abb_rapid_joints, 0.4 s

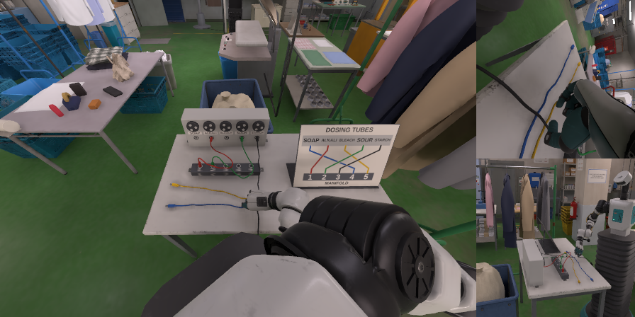R joints -50 37 138 19 -37 -37, 244 -272 864, 39 -26 -88, 55 83 -1, 14, tips 17 26 106, 17 67 108, 6 43 74, -10 40 66, -21 39 59. Torso joints 408. Base. Head -35 50. Camera 54 -49 1506, 52 -37 -77, -58 -81 0
MoveAbsJ [-50.5,37.5,138.2,19.3,-37.1,-36.7], vmax, fine, tool0;
g_MoveTo 14.1;
Set_thumb [17.2,26.2,106.4];
Set_index [17.2,67.3,107.6];
Set_middle [6.3,43.4,74.2];
Set_ring [-10.0,40.0,65.7];
Set_little [-21.2,39.4,59.1];
Set_torso [408.4];
Set_base [0.0,0.0,0.0];
Set_head [-35.4,50.0];

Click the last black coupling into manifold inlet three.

MoveAbsJ [-51.9,37.4,139.0,22.7,-35.5,-43.5], vmax, fine, tool0;
g_MoveTo 14.3;
Set_index [17.2,67.1,107.6];
Set_middle [6.2,43.5,74.4];
Set_ring [-10.1,39.9,65.7];
Set_little [-20.9,39.5,58.9];
Set_base [0.1,-0.1,0.0];
